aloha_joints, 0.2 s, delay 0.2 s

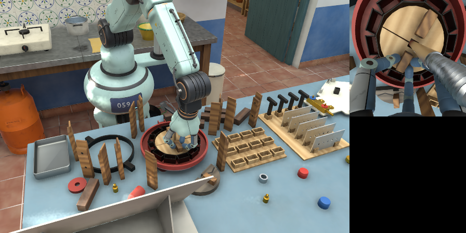R joints -10 39 86 -1 60 -79, 489 90 67, -22 -3 -97, 0 100 -4, 18, tips 0 -25 146, 10 9 143, -9 9 143. Torso joints 280. Base. Camera 1129 -180 687, -75 29 -59, 36 93 1
[-0.174, 0.676, 1.505, -0.020, 1.054, -1.376, 0.13, 0.000, -0.025, 0.146, 0.010, 0.009, 0.143, -0.009, 0.009, 0.143, 0.280, 0.000, 0.000, 0.000]

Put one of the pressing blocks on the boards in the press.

[-0.173, 0.673, 1.505, -0.020, 1.057, -1.376, 0.28, 0.000, -0.028, 0.147, 0.025, 0.014, 0.146, -0.023, 0.014, 0.146, 0.280, 0.000, 0.000, 0.000]
